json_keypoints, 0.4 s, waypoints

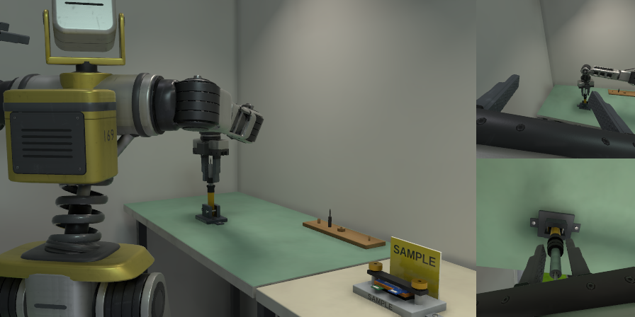R 590 -140 936, 0 0 -100, -53 -85 0, 33. L 266 295 1347, 84 -54 -8, -53 -77 -34, 110. Base. Camera -925 -449 1188, 98 14 -12, 15 -99 0
{"right": {"points": [590.4, -139.6, 1055.6, 604.3, -117.6, 935.5, 576.4, -162.4, 935.7]}, "left": {"points": [164.9, 359.8, 1357.4, 230.9, 244.8, 1325.1, 300.1, 345.5, 1369.6]}, "base": [0.0, 0.0, 0.000]}

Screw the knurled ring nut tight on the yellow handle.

{"right": {"points": [590.0, -138.8, 1055.2, 581.2, -114.4, 935.1, 598.8, -164.1, 935.3]}, "left": {"points": [164.8, 359.9, 1357.0, 230.7, 244.9, 1324.8, 299.9, 345.6, 1369.3]}}
